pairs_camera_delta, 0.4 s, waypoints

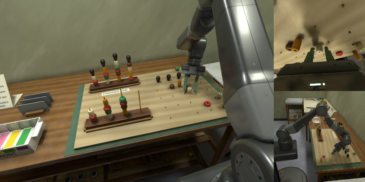R 275 -12 775, -11 98 18, 93 16 -34, 36. Base. Camera 533, -9 -78 -61

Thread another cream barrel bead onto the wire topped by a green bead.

position x=+1 y=+6 z=+4 rotation rx=-0.1 ry=+0.0 rz=+0.0 grip=-17
